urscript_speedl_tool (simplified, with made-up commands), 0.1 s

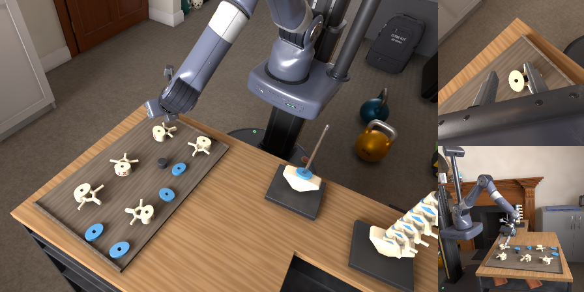R -126 593 689, -35 73 58, 85 -1 52, 47. Base. Camera 716, 7 73 68, 100 -9 0

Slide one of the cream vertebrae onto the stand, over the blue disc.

speedl(in_tool([-0.006, -0.003, 0.009, 0.00, 0.00, 0.00]), a=5)
rq_move(147)
set_base([0.000, 0.000, 0.00])
